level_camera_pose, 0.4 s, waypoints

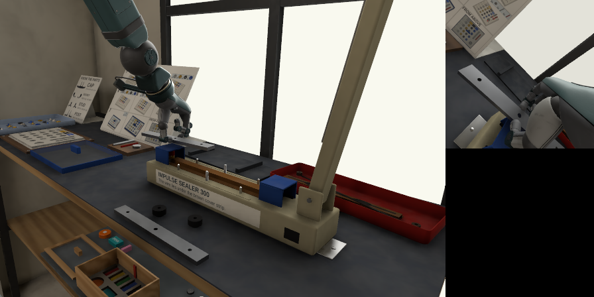R -112 216 775, 0 100 0, 61 0 79, 12, tips 18 28 107, 17 64 108, 6 44 63. Base. Camera 310, 1 28 96, 100 -3 0
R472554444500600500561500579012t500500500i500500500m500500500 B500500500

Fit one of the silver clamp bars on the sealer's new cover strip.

R472554444500600500561500579000t500504497i501494497 B392500499
